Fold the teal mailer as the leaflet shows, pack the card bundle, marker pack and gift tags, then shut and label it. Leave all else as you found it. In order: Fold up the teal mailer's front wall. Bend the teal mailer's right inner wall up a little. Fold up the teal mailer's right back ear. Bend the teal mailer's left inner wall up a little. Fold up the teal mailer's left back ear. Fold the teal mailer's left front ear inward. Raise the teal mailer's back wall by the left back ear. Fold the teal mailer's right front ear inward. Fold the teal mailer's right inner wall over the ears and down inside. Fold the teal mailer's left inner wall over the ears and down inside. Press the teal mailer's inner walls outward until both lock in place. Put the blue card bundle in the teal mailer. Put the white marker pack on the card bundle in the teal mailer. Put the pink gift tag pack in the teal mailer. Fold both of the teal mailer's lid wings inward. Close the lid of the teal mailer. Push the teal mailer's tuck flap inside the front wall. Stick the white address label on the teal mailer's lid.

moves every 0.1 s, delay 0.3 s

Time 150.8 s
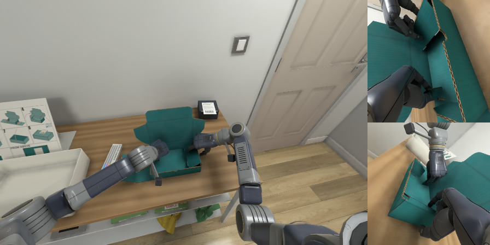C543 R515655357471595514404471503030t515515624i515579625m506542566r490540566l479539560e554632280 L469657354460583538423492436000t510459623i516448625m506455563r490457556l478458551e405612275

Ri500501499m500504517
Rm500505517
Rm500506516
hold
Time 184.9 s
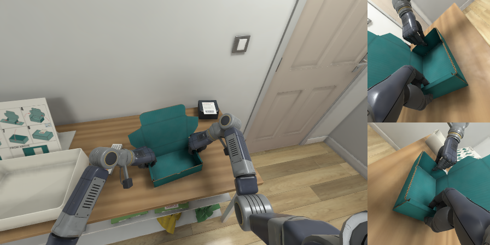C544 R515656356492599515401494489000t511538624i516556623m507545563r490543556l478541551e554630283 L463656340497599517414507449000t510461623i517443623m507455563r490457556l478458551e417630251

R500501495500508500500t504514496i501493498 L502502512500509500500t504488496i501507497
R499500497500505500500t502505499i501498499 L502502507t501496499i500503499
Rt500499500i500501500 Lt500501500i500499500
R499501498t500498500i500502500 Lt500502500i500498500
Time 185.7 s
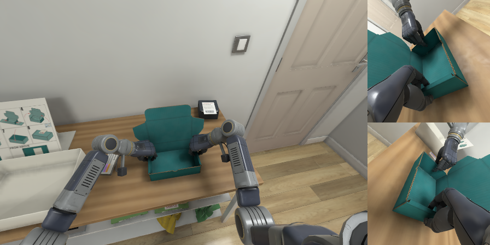C544 R516656354494598516400493503003t510534624i517558624m507545563r490543556l478541551e554633277 L462656346500599517408507462001t509465623i517442623m507455563r490457556l478458551e413625260

Rt505491500i499515501m500498508r500498507l501498506 Lt504509501i499494501m500501510r500502506l500501504
Rt502498500i499511500m499500505l500499504 Lt502503501m500500508l500501502
Rt501501501m499500504r500500503l500500503 Lm500500507l501502504
Rm499501505r500500502l500500502 Lt501499500m499500509r500500502
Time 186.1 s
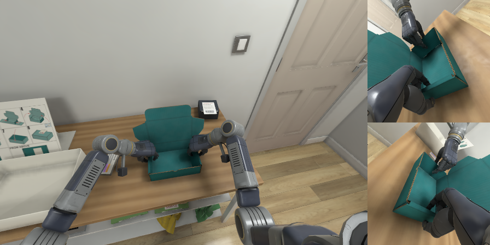C544 R516656354494598516400493503020t513523624i515573625m507543566r490542559l478541554e554633277 L463656346500599517408507462017t513476624i516432625m507456565r490460559l478459554e413625260

R500502500i500499500m500501506r500500502 L501502500m499500510r500500502l501501503
R500498500t500501500i500497501m500501507 L501499500i500499500m499499510r500500502
R500495501i500496501m500501507l501500501 L501496500i499499500m500497509r500500502l500500502
Ri500495501m500502507r500499501 L501497500m500496508
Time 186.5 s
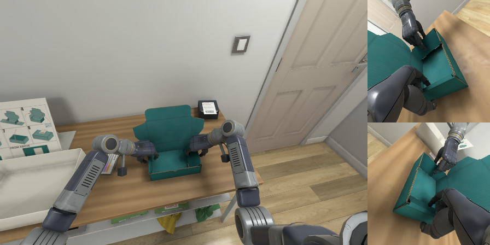C543 R516655354494598517400493503024t515522625i515581625m506542569r490541564l478540558e554633278 L463655347500598518408507462018t515477624i516430625m506458571r490460563l479461558e413625261

R501498499i500496500m500501501 Lm500497506r500500501
R501499498t500502499m500500498
Rt501509498i501492498r500500499l500500499
Rt501510498i501491498m500499497r500500497l500500498 Lm499498501
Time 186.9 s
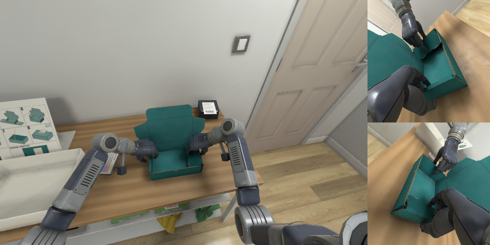C544 R516654354494598516400493503023t515523625i515577626m506544578r490540566l479540559e554632278 L463654346500599517408507462019t515476624i515429625m506456580r490460566l479461560e413625261

Rt501511498i501491499m500500497 Lm499499500
Rt500511498i500493499m500500497r500500497l500500498 Lm500499499
Rt500512497i500493499m500500497r500500497l501500498 Lm500499498
Ri501492499m500500497l501501498
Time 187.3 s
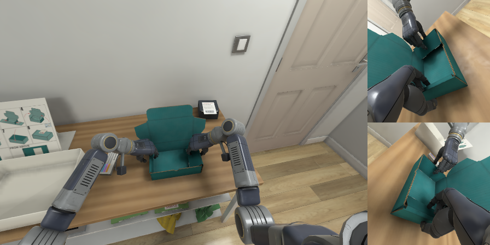C544 R516654354494598516400493503015t516527624i516570625m506543573r490540564l479540557e554632278 L462654346500599517408507462019t515476624i515429625m506455581r490460566l479461560e413625261

Rt501508498i501494499m500500497r500500497l501501498 Lm500500498
Rt500503500i500496499m500500497l500500498 Lm500501497
Rt500500501i500499500m500500497r500501497l500500498
R499500499t501506499i501494499r500501499 L500500499t500495500i500505500m500502497
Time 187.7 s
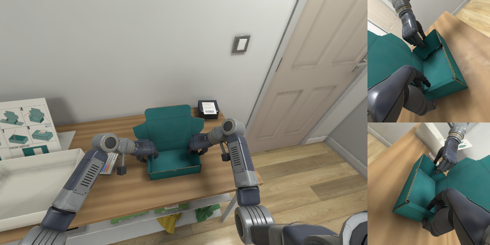C544 R516654354494598516400493503006t515534622i516566625m506543570r490540561l479540555e554632278 L463654346500599517408507462020t515476624i515429625m506454579r490460566l479461560e413625261

R497501498t502515495i502486496m500501498r500502500 L499503498501501499500
R496502498500501499500t502516494i502485495 L498504498501501498500i500505500
R497502498t502516494i502485495 L499503499t500499500i500505500
R498501498500500498500t501514495i501489496 L500504499500500499500t501500500i500505500
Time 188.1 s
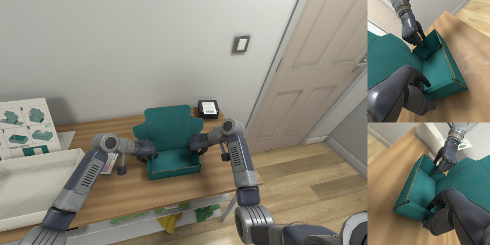C544 R516654353494598516400493503006t516534623i516565625m506543567r490541558l479540553e553633278 L463654346500599517408507462015t515474624i515432625m506456576r490460566l479461560e413625260

R499501499500500498500t501515495i501488496 L501505499500500499500t501500500i501505500
R499501500500500498500t502517494i502487495r499500499 L501505499500500498500i501505500
Rt502518493i503484494 L501506499i501505500
R500501499t502519492i503482493l500501500 L500505499i500505500
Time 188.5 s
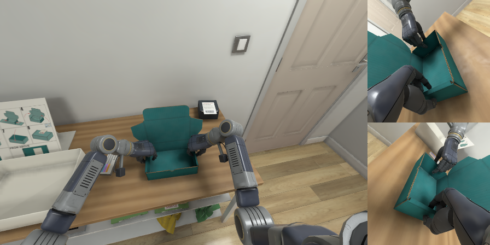C544 R515655353496599516400496504000t516539622i516559623m506544566r490542559l479540553e553633278 L462656346503598518408509463013t514475625i515438626m506456574r490460566l479461560e414626259

R501501499t503520492i503481493m500500499 Li500505500
R502501499t503521491i503480492r500501499l500501499 Li500505500
R503501500500500501500t503522490i503478491 Lt501495499
R503501500500500503500t503523489i503476489 L500502499500500500500t502487498i502508497m500500499r500500499l500500499
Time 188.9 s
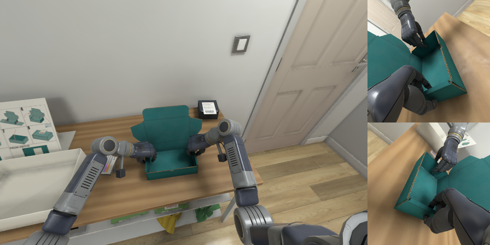C544 R515655353498599516400497504000t516541622i516559623m506544565r490542558l478541553e553633278 L462657346504598518408510463012t514477625i516444626m506456574r490460566l479461560e414626259

R503501499499500505500t503524489i503474488m500500499r500500499 Lt503476493i504518491m500500497r500500497l501500497
R503501499498500507500t502525488i499473486 Lt504465487i505526484
R504500500498500509500 Lt505463485i505522485m500500497r500500497l501499497
R504499500498500511500t507526487m500501499r500501499l500500499 Lt505463485r500500497l501500497
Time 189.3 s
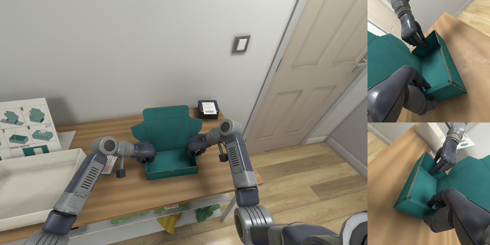C544 R515655353493598516400492504000t516542622i518560624m506544564r490543557l478542552e553633278 L462657346503598518408510463006t514475625i518454623m506455573r490460565l479461559e414626259

R504498500498500511500 Li505521487m500500497
R503498500499501511500t506523489i504473487 Lr500500497l500500498
R502499500499501510500t505514494i502480492m500500499r500500499 Li505522486l500500498
R502500499499500508500t505509497i501485494 Lm500500497r500499497l500500498
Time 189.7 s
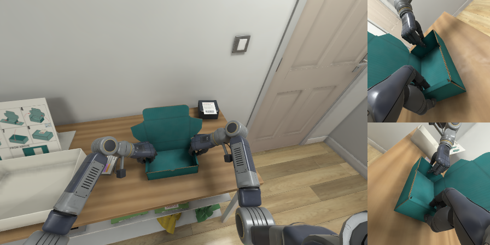C544 R516655353480597513402479504000t515543622i517560624m506545563r490543557l478542551e554633277 L462657346503598518408509463004t514473624i518455622m506453572r490460561l479461555e414626259

Rt505508497
Rt506511496i503482493 Li505523485l500499498
Rt507515494i504478491
Rt507518492i505475489 Lt506465486m500500497r499499499
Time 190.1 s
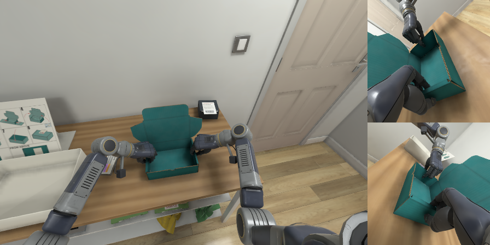C544 R516654353468594512406467505000t514543622i515561625m506545562r490543556l478542551e554633277 L462657346503598518408510463004t513472624i518455622m506452571r490459558l479461553e414626259

R500501499t507519491 Lt506469488i504519488l500499499
R498505499t507517492i504477490 Lt505472490i503517491
R497509499500500499500t507515493i504479491 Lt505474491i503515492r500499499l500499500
R496510498501500495500t507514494i503480492 Lt505475492i503513493l500499500
R496512498501500491500t507512495i503481492 Lt505476493r500499499
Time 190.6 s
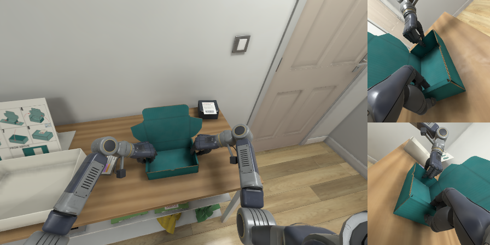C544 R516655354468594512406467505000t514543622i515561625m506545562r490543556l478542551e554633276 L462657346503598518408510463005t513473624i518455622m506450569r490458557l478459551e414626259

R496515498501500488500t503513495i503482493 Lt505477493i503512493
R496517498501500487500 L500501500i502512494
R497518498500500489500t503512496i503483494 Lt505478493i502511494
R498519498499500492500
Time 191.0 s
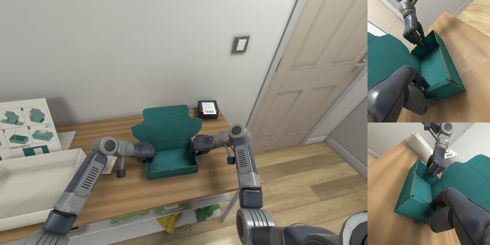C543 R515656355480597516402479504000t514543621i516561624m507545561r490543556l478542551e554633277 L462658347503598518408510463006t513473624i518454622m506450569r490457556l478458551e414626260

R499520498498500494500m500500502
R500520498498499495500
hold
R500515498497500497500
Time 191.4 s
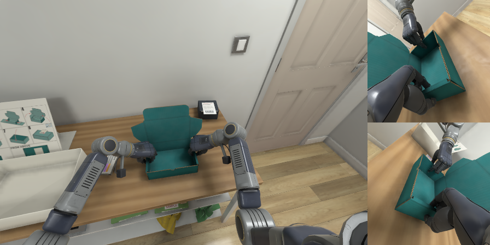C543 R515657355488598518401487504000t513542622i516560624m507545560r490543556l478542551e554633278 L462658347503598518408510463006t514473624i519454623m506450569r490457556l478458551e414626260

R500508498
R501504498
hold
hold
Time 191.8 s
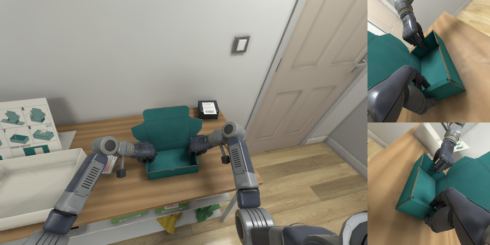C543 R515656354490598516401489504000t513541622i516560624m507545561r490543556l478542551e554633278 L462657346503598518408510463006t514473624i519454622m506450568r490457556l478458551e414626260

R498504499 L499496497500500497500e497499497
R497503500t504513495i502485494 L497491495501500495500t505479494i501510495
R496504499t504512495i502486495 L495492496502500492500t505480494
R497504498i502487495 L494497497502500490500i501509496
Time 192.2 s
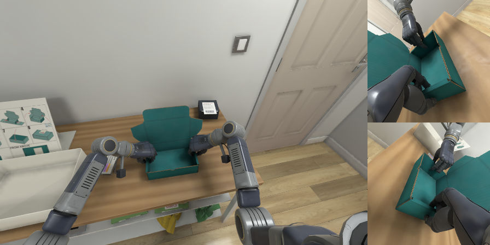C544 R515656354490598516401490504000t513541622i516560624m507545562r490543556l478542551e553633277 L462657346504598518408510463006t514473624i519454622m506450568r490457556l478458551e414626259

R498505498t504512496 L496503498501499492500i502508496
L499508499
L500509500500500501500t505479494
L501511500499500505500
